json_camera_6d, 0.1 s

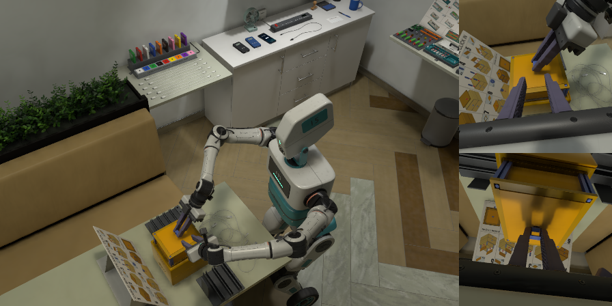R -230 355 1945, -48 80 36, 58 60 -55, 21. L -172 370 1834, -47 -4 88, 81 -41 41, 38. Base. Camera 1906, 2 -69 -72
{"right": {"position": [-0.230, 0.355, 1.945], "rotation": [0.658, 0.058, 0.750, 0.578, 0.599, -0.554], "gripper": 0.021}, "left": {"position": [-0.172, 0.370, 1.834], "rotation": [-0.346, -0.911, -0.224, 0.814, -0.410, 0.412], "gripper": 0.038}, "base": [0.000, 0.000, 0.000]}

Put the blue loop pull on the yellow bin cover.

{"right": {"position": [-0.230, 0.358, 1.949], "rotation": [0.659, 0.058, 0.750, 0.578, 0.599, -0.554], "gripper": 0.000}, "left": {"position": [-0.172, 0.370, 1.834], "rotation": [-0.346, -0.911, -0.224, 0.814, -0.410, 0.412], "gripper": 0.038}, "base": [0.000, 0.000, 0.000]}
